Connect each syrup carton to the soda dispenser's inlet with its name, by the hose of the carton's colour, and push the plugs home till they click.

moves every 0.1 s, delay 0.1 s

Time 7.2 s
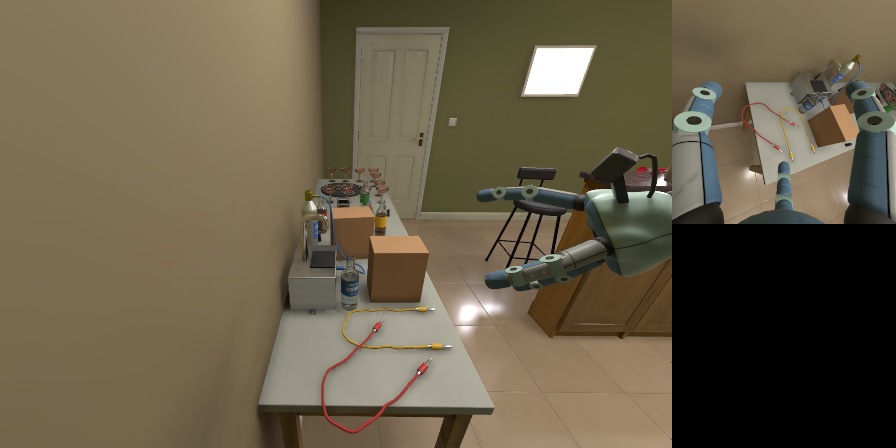C526 R557540324428553545556507582142t500418647i571541647m429541647e542510233 E498526

hold
E500493
E500475
E500448
E500419
E495397
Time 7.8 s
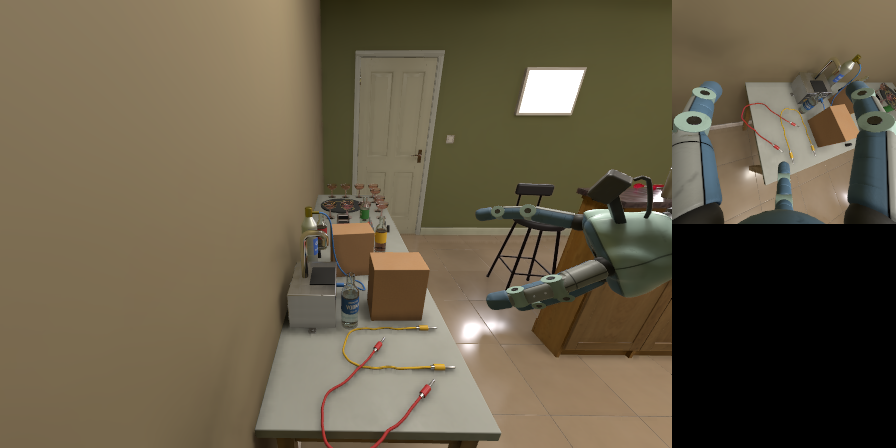C520 R557542323428553545556507582142t500418647i571541647m429541647e542512232 E498521

E445423
E393456
E354485
E375531
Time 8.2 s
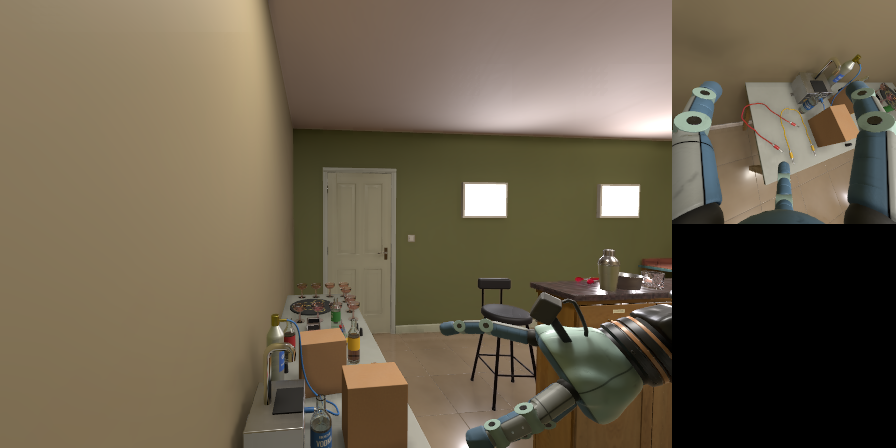C501 R538550330421553531540507591142t500418647i571541647m429541647e541520238 E487501

E425581
E468613
E490617
E497601
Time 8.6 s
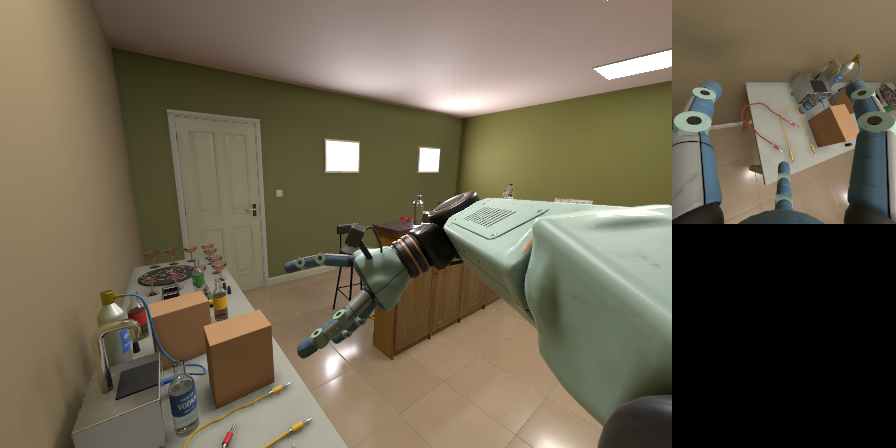C515 R491544337415553496499507600142t500418647i571541647m429541647e532514254 E463515

E499574
E499544
hold
hold
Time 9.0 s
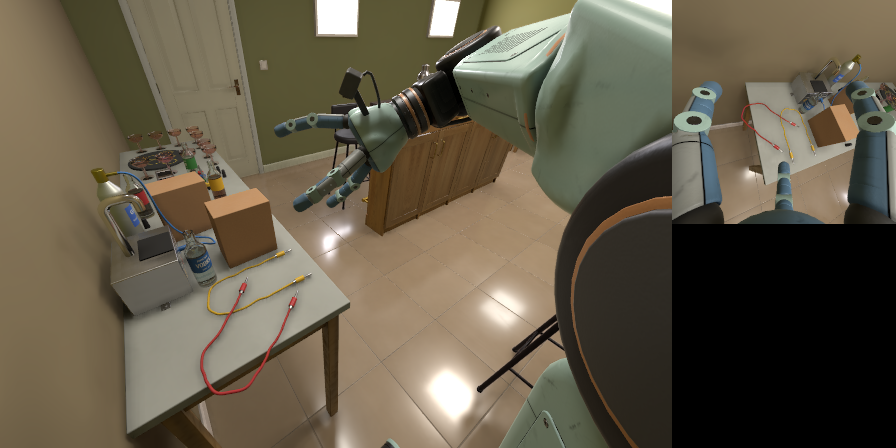C536 R491536341415553495498507600142t500418647i571541647m429541647e532506258 E462537

hold
hold
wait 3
B500499501
B500496504
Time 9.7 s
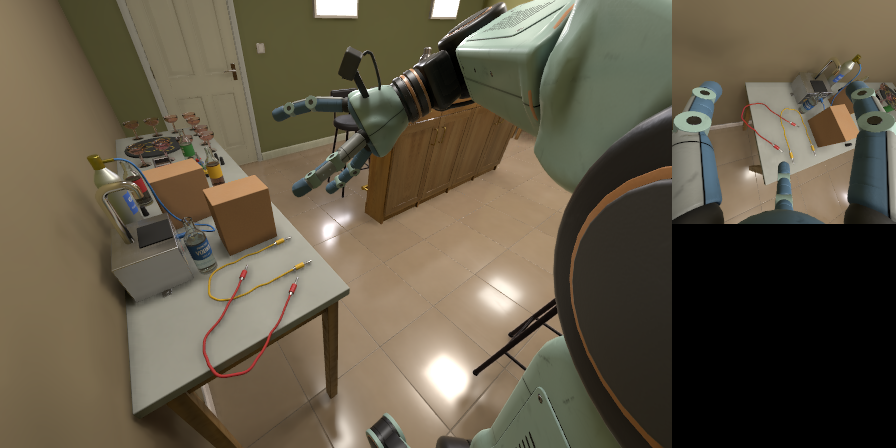C538 R490535341415553495498507600142t500418647i571541647m429541647e532505258 E462538

B501494507
B502491509
B502488511
B502486514
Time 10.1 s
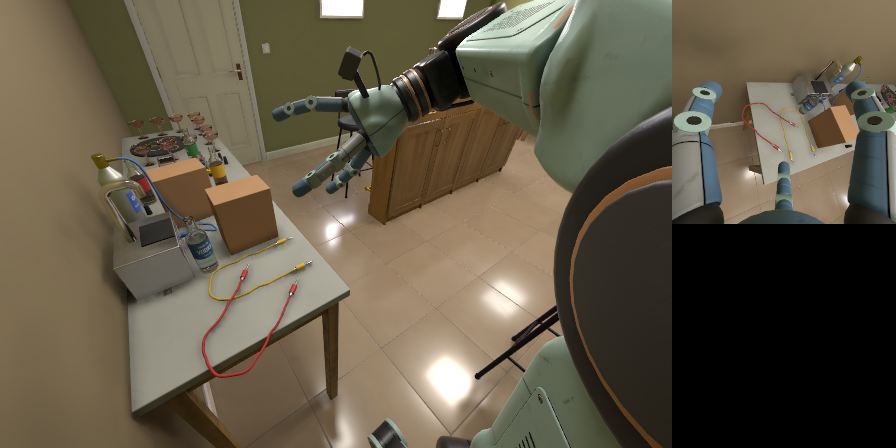C538 R490535341415553495498507600142t500418647i571541647m429541647e531505258 E462538

B502484517
B502482519
B503480521
B503477524
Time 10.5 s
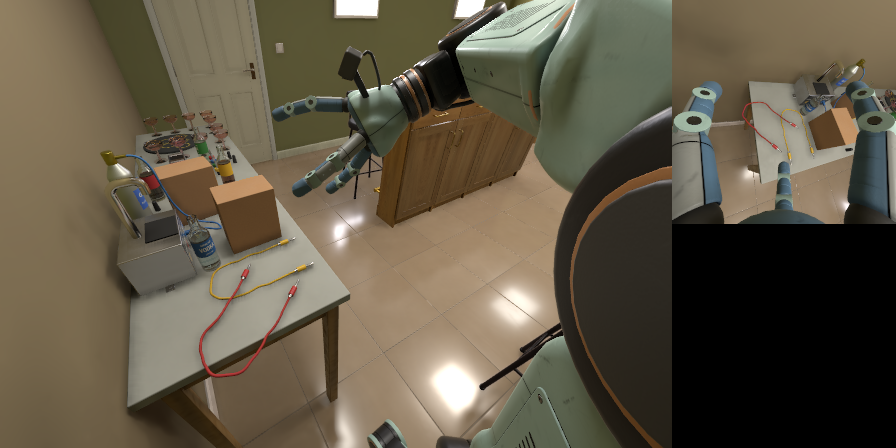C538 R490535341415553495498507600142t500418647i571541647m429541647e531505258 E462538

B504475526
B504473528
B504471530
B505470532
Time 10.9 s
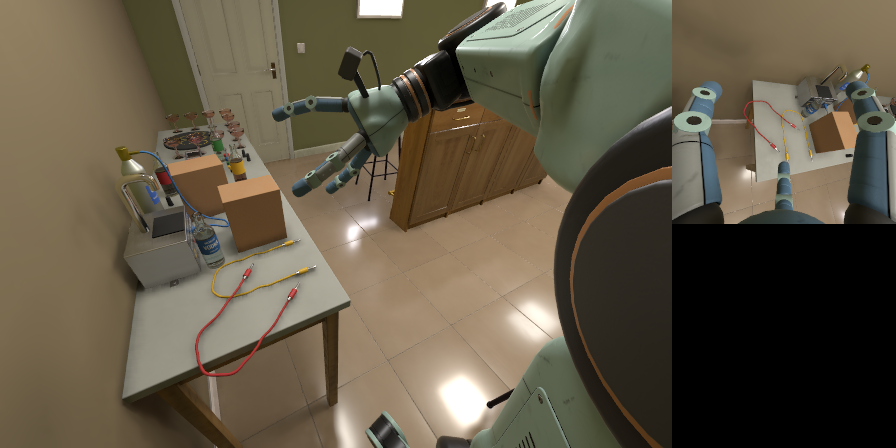C538 R490535341415553495498507600142t500418647i571541647m429541647e531505257 E462538

B505468533
B505467534
B506466535
B506464537
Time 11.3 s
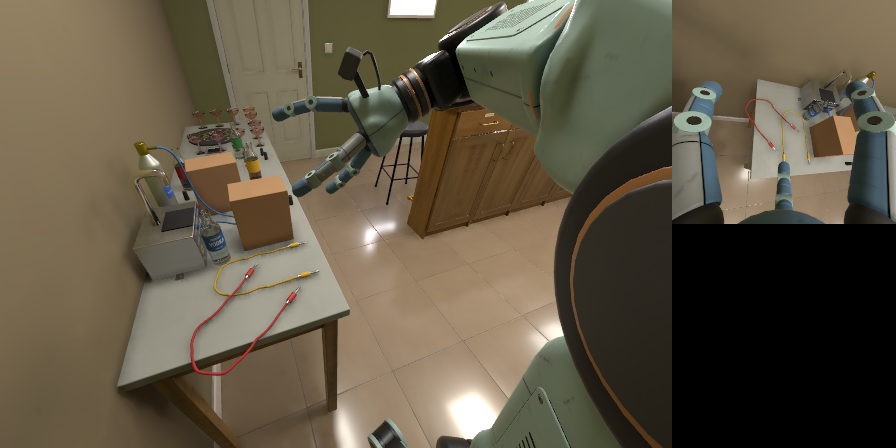C538 R490535341415553495498507600142t500418647i571541647m429541647e532505258 E462538

B506463538
B506463539
B506462540
B506461540
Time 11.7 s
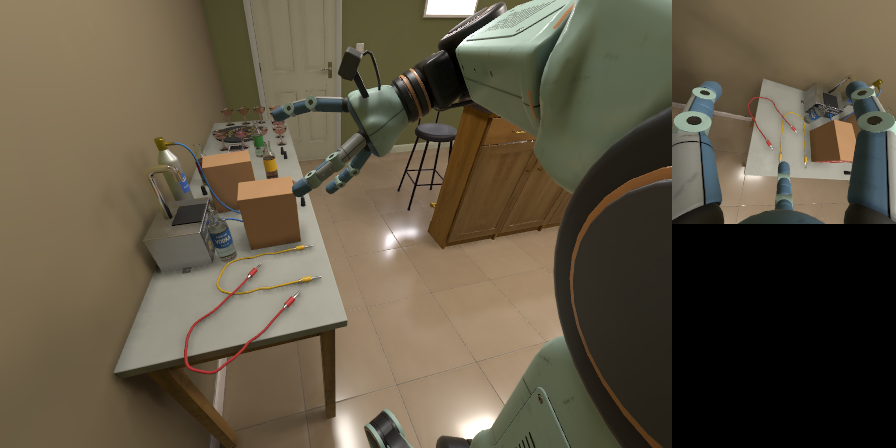C538 R490535341415553495498507600142t500418647i571541647m429541647e530505257 E462538

B506461540
B507461541
B507461541
B506461540
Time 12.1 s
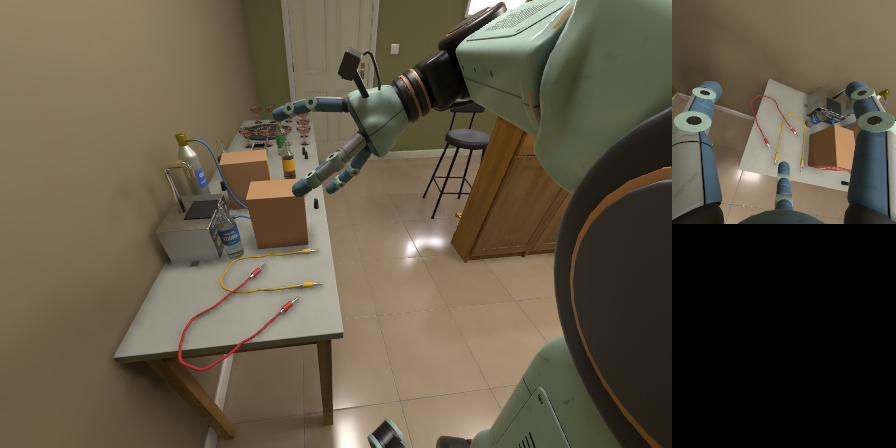C538 R490535341415553495498507600142t500418647i571541647m429541647e530505257 E462538

B506462540
B506462540
B506462539
B506463538
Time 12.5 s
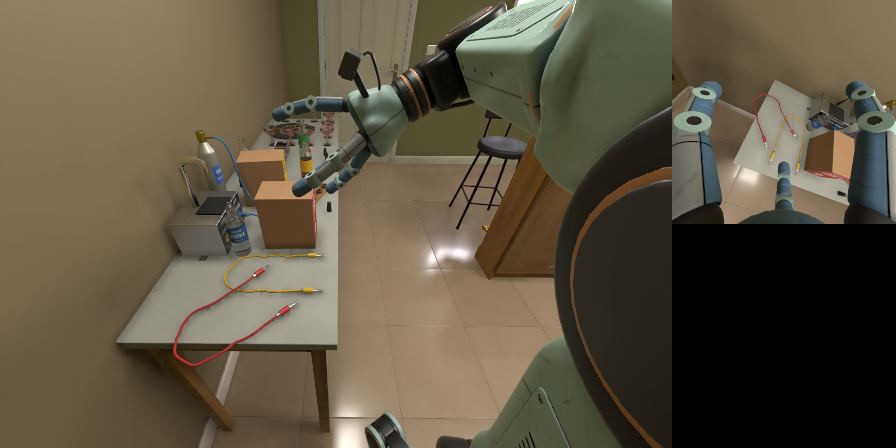C538 R490535341415553495498507600142t500418647i571541647m429541647e530505257 E462538

B506465537
B506466536
B505467535
B505468533
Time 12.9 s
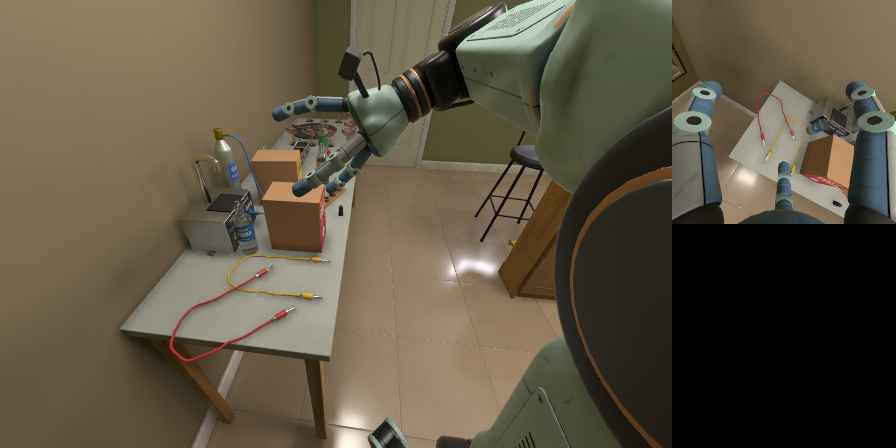C538 R490535341415553495498507600142t500418647i571541647m429541647e530505257 E462538

B505469531
B504472529
B504473528
B504475526
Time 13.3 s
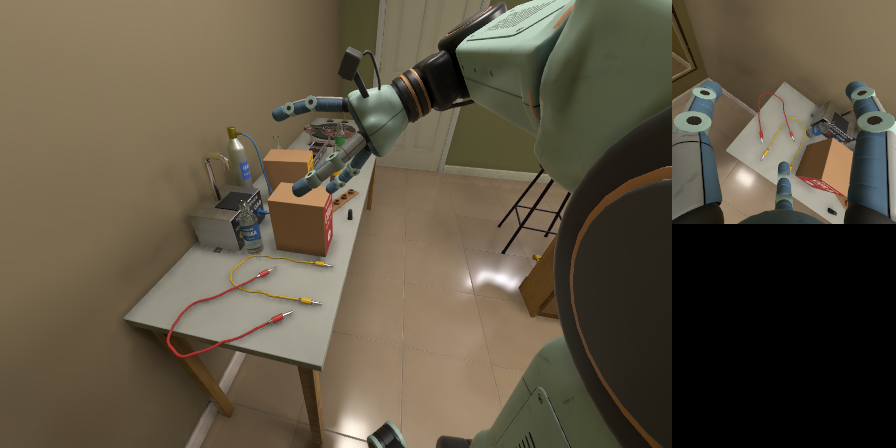C538 R490535341415553495498507600142t500418647i571541647m429541647e531505257 E462538

B503477524
B503480522
B503482519
B502484516
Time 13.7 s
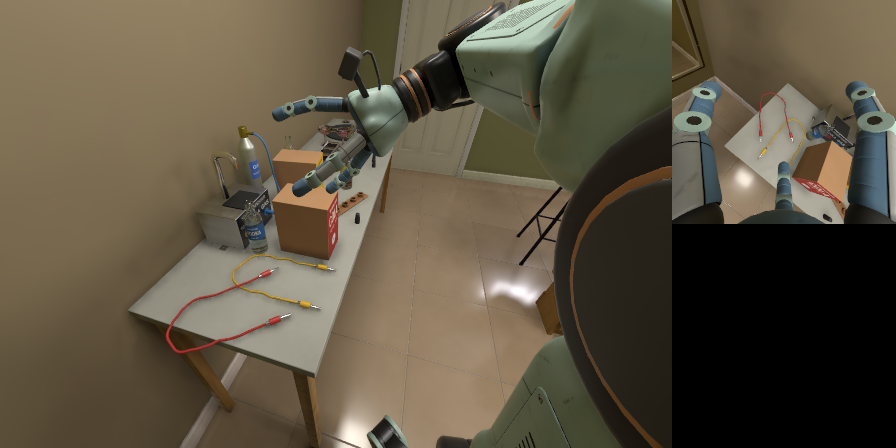C538 R490535341415553495498507600142t500418647i571541647m429541647e531505258 E462538

B502486514
B501489512
B501491509
B501494506
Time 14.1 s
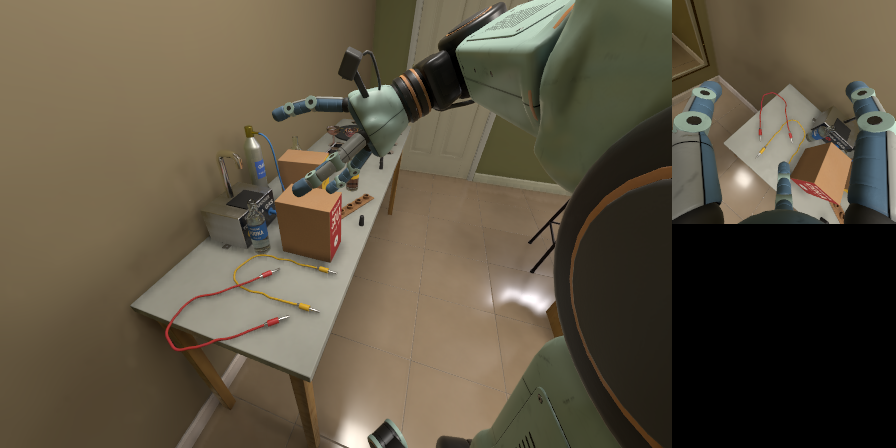C538 R490535341415553495498507600142t500418647i571541647m429541647e531505258 E462538

B501496504
hold
hold
hold
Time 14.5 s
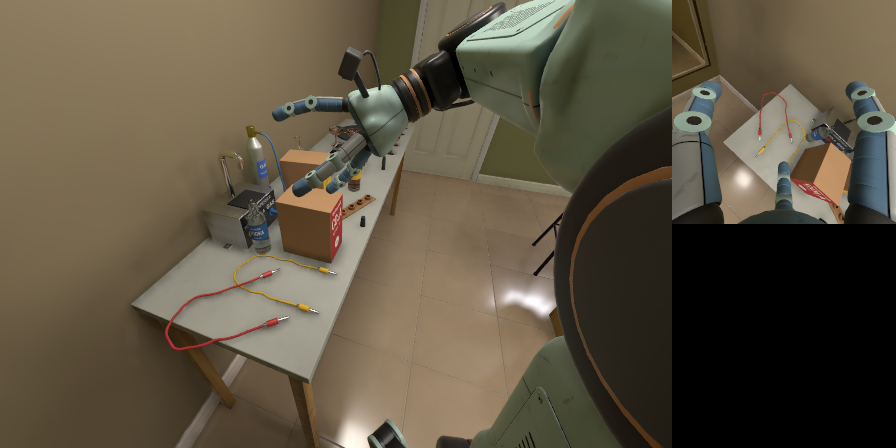C538 R490535341415553495498507600142t500418647i571541647m429541647e532505258 E462538

hold
R500496500e501496500
R500490500e502490499
R500484500e502484499
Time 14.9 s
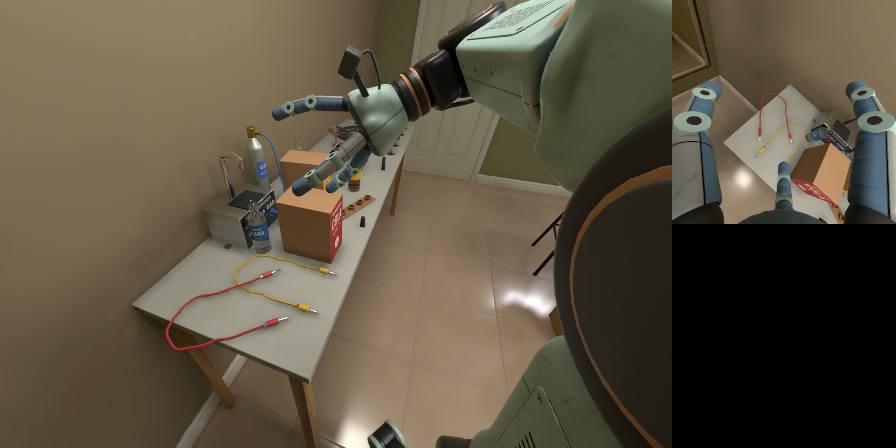C538 R490535341415553495498507600142t500418647i571541647m429541647e532506258 E462538

R500479500e502481500
R500475500e502480500
R500476500e502480500
R500479500e502480500
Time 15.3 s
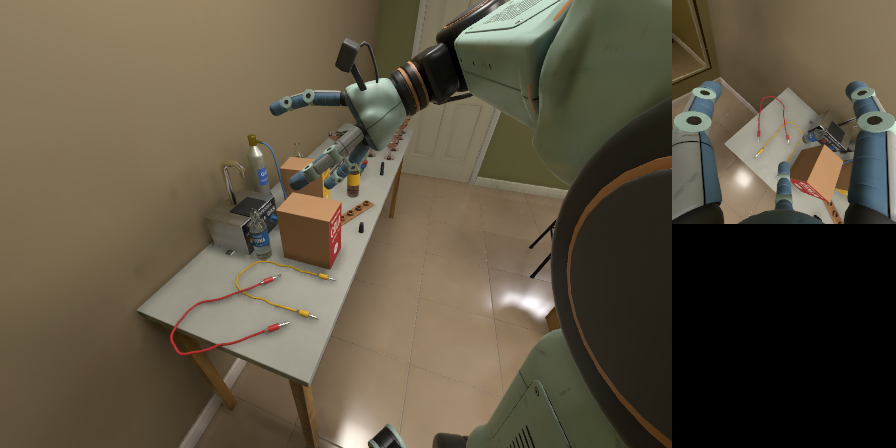C538 R489533342415553495498507600142t500418647i571541647m429541647e532506259 E462538

R500480501e501480500
R500480501e501480500
R500479500e501480500
R500479500e501480499
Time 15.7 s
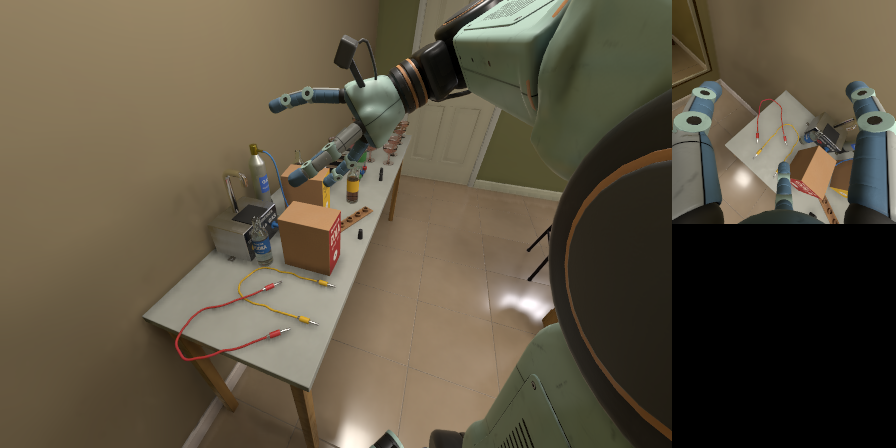C538 R489533343415553495498507600142t500418647i571541647m429541647e532506260 E462538

R500480500e501480500
R500480500e501479499
R500479500e501478499
R500480501e501478499
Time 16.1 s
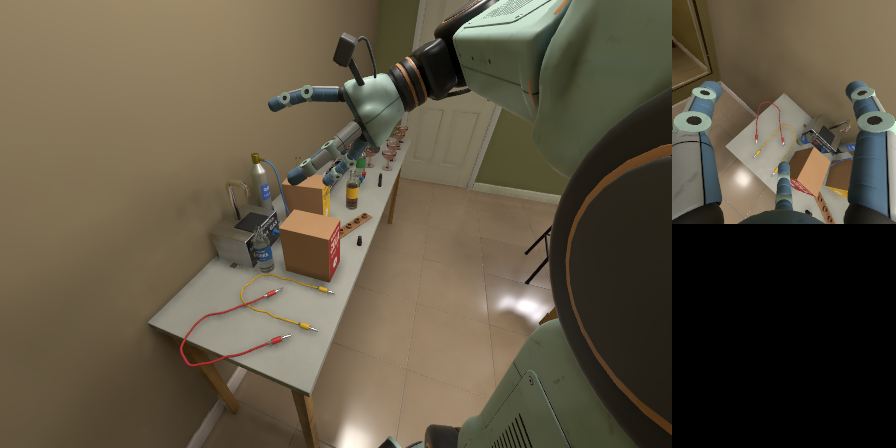C538 R489532343415552495498507600142t500418647i571541647m429541647e532506260 E462538

R500480501e502477500
R499481500e502476499
R499485500e502477499
R500491500e502481499
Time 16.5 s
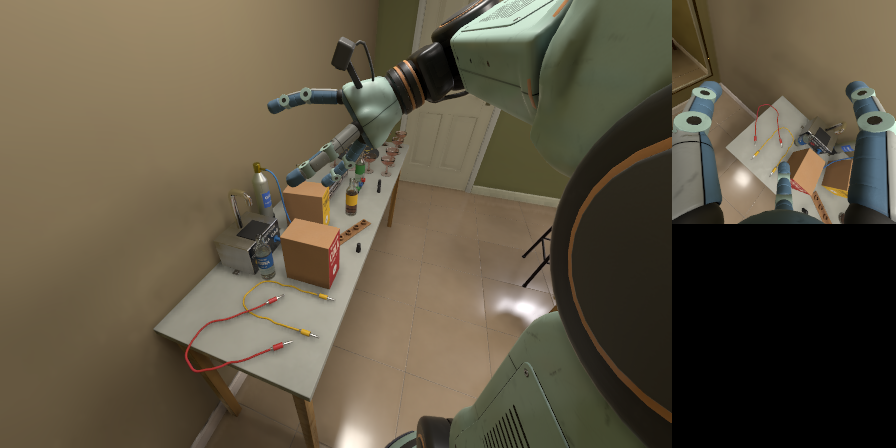C538 R488534344415552495498507600142t500418647i571541647m429541647e533505260 E462538

R501498500
hold
hold
hold
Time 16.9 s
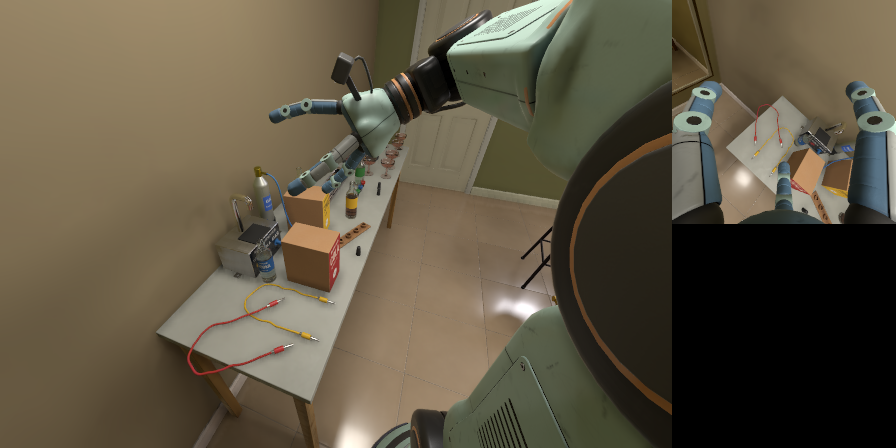C538 R488536344415553495498507600142t500418647i571541647m429541647e533504260 E462538

hold
hold
B501498501
B502495503
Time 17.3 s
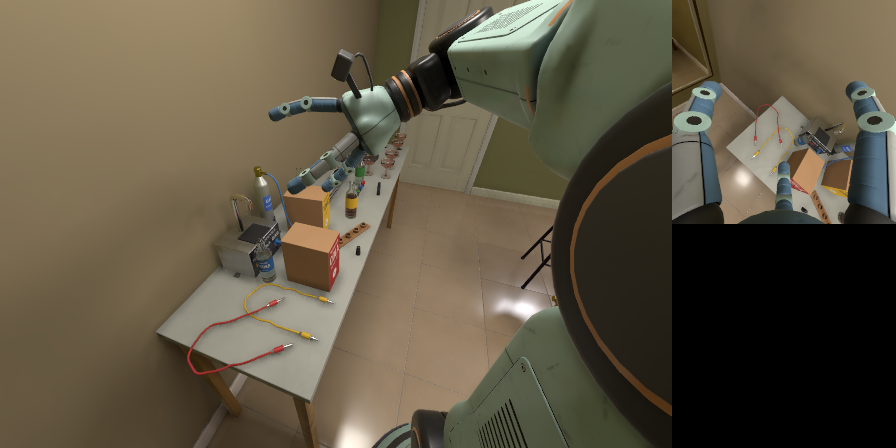C538 R488536344415553495498507600142t500418647i571541647m429541647e533505260 E462538

B503492506
B505488509
B506484511
B507481513
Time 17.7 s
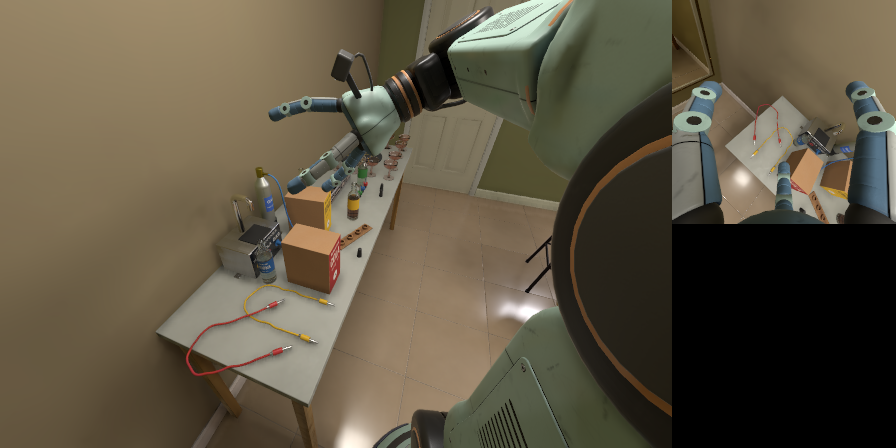C538 R488536344415553495498507600142t500418647i571541647m429541647e533505260 E462538

B508479515
B510475517
B511473519
B511470521
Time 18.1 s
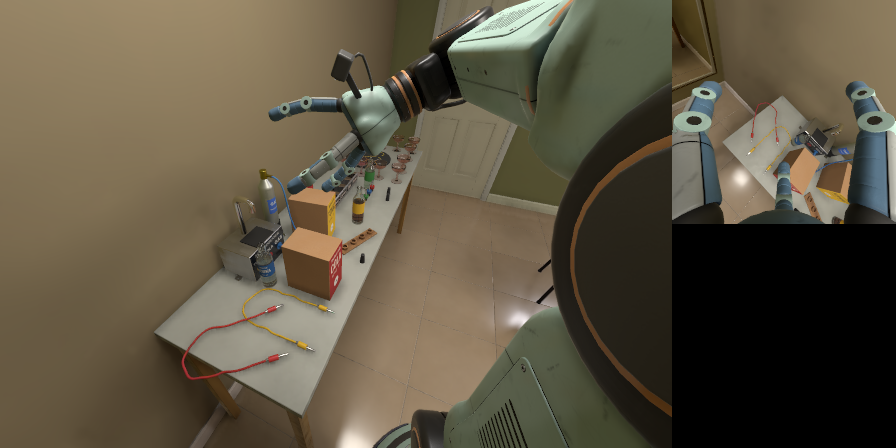C538 R488536344415553495498507600142t500418647i571541647m429541647e532505259 E462538

B512468522
B513467523
B514465525
B515464526
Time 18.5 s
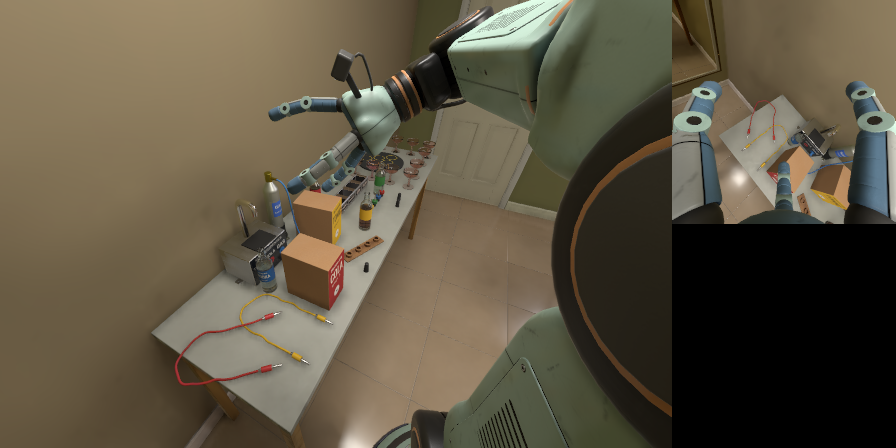C538 R488536344415553495498507600142t500418647i571541647m429541647e532505259 E462538

B515462527
B515462526
B515463526
B515463526
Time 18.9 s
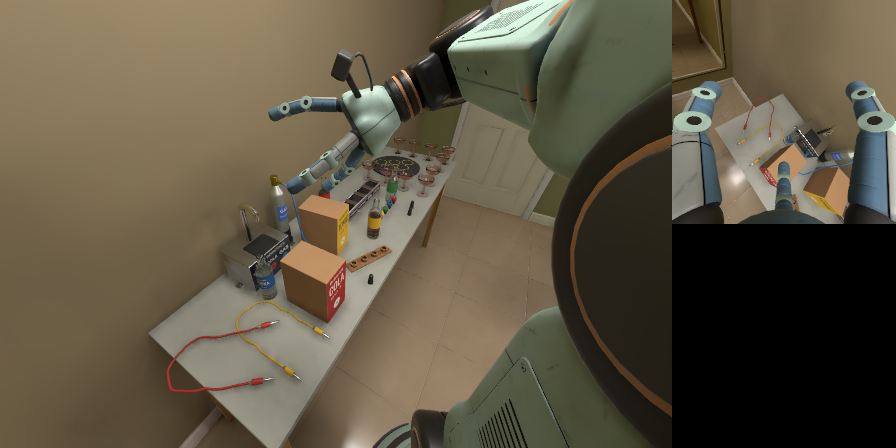C538 R488536344415553495498507600142t500418647i571541647m429541647e532505259 E462538

B515463526
B515464526
B513466524
B513466523
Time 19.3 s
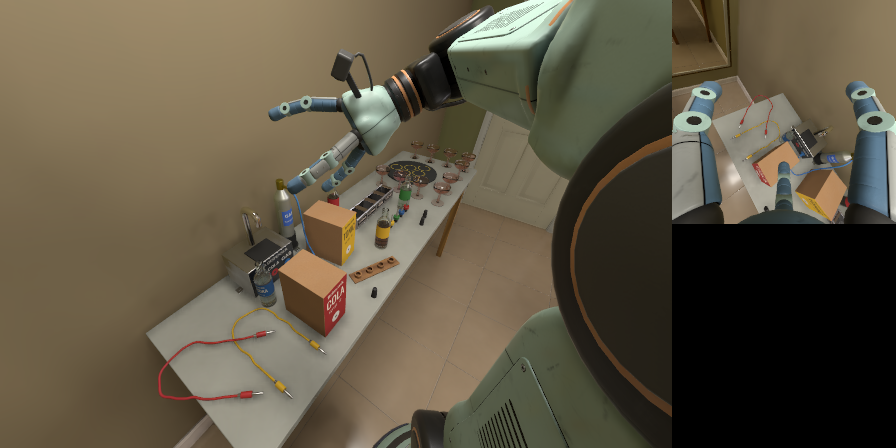C538 R488536344415553495498507600142t500418647i571541647m429541647e533505260 E462538

B512468522
B512471521
B511473520
B510475518
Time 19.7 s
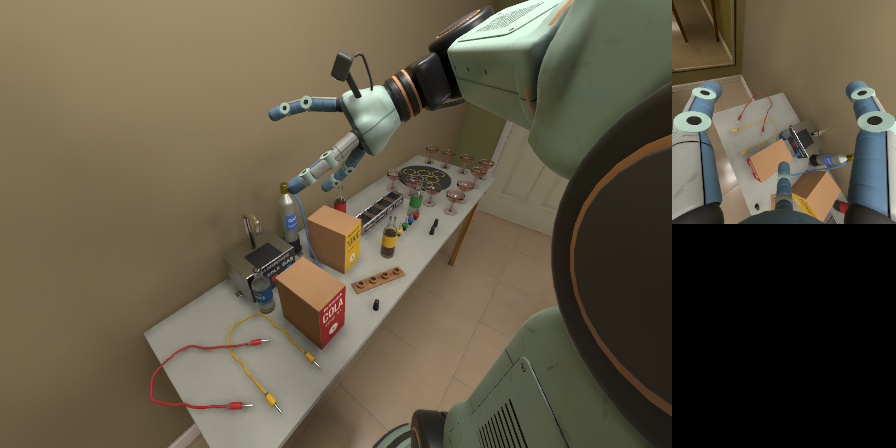C538 R488536344415553495498507600142t500418647i571541647m429541647e532505259 E462538

B508478515
B507481513
B506485511
B505488509
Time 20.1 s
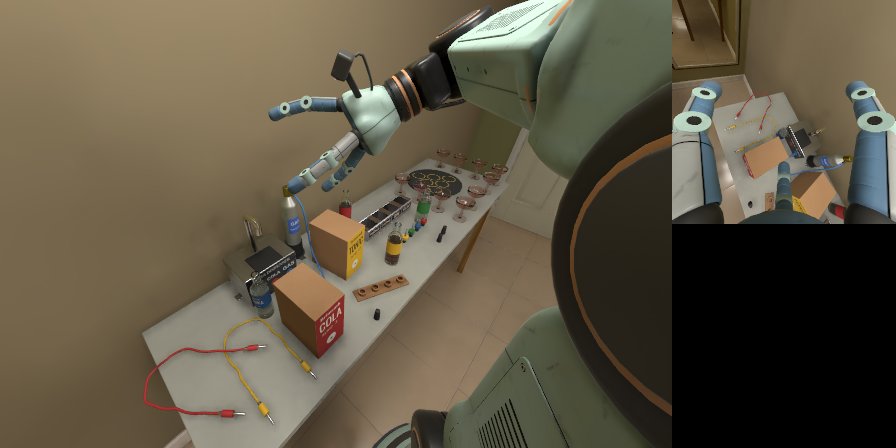C538 R488536344415553495498507600142t500418647i571541647m429541647e533505260 E462538

B503491506
B502495503
hold
hold
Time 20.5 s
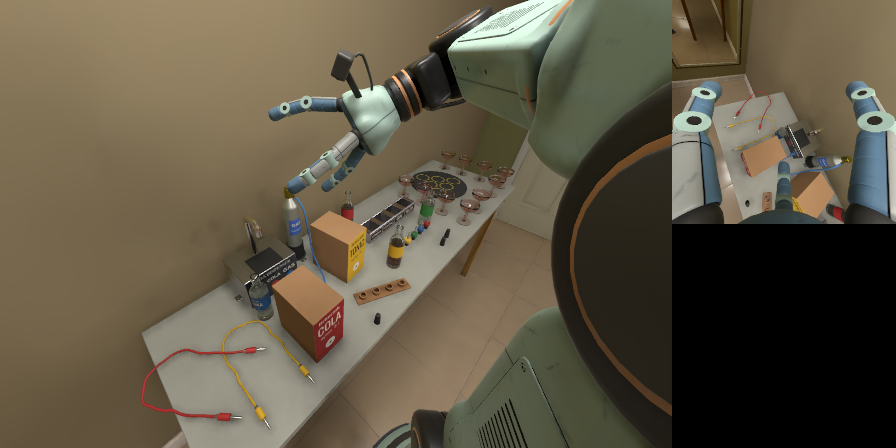C538 R488536344415553495498507600142t500418647i571541647m429541647e533505260 E462538

hold
hold
hold
hold
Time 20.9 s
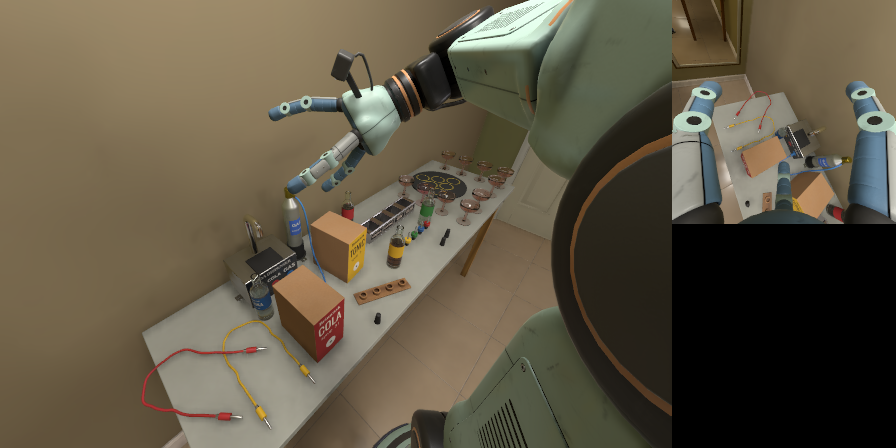C538 R488536344415553495498507600142t500418647i571541647m429541647e533505260 E462538

hold
R502504500498502500500t500508500i493496500m507496500
R504510501496505500500t500512500i490494500m510494500
R507518503494508500500t500511500i490494500m510495500
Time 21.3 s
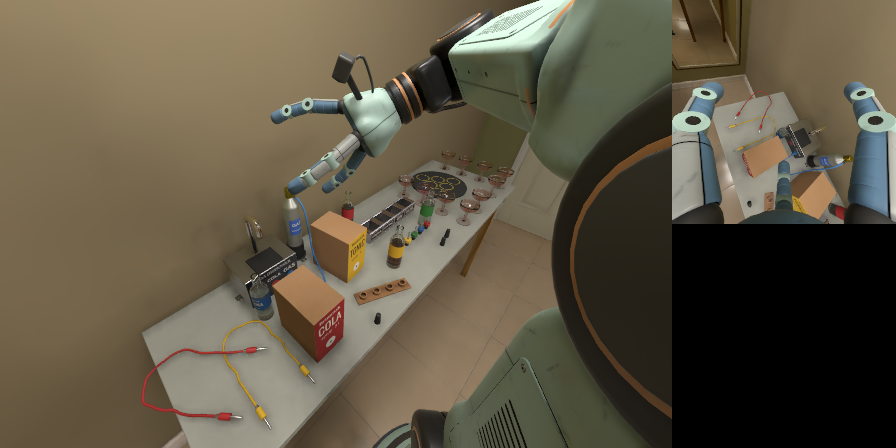C538 R489537344415552496501509600138t500423647i567539647m433538647e533505260 E462538

R510525504491512500500t500509499i491495499m509495499
R514535505487517501500t500506500i491495500m509495500
R517542506485520501500t500505500i490495500m509494500
R518544506484521500500t500505500i490494500m510494500
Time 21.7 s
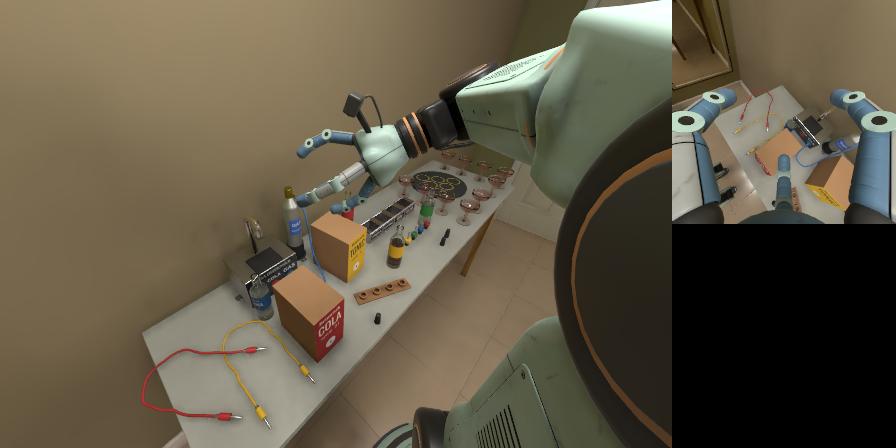C538 R494550346414551505521525594112t500434647i555532647m445532647e532505259 E462538

R519546507483522499500t500507500i490494500m510494500
R519547507482522500500t500508500i490494500m510494500
R519546507483522500500t500508500i490494500m510494500
R519546507483522499500t500508500i490494500m510494500
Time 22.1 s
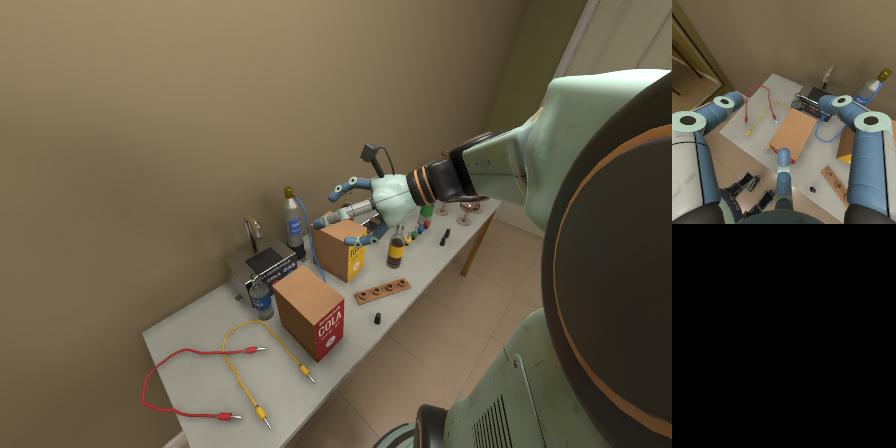C538 R503571350418554519548548573088t500443647i543525647m457525647e531505260 E462538

R518546507483522499500t500508500i490494500m510494500
R518546507483522500500t500509500i489494500m511494500
R519546508483522500500t500511500i489494500m511494500
R519545508483522500500t500512500i490494500m510494500
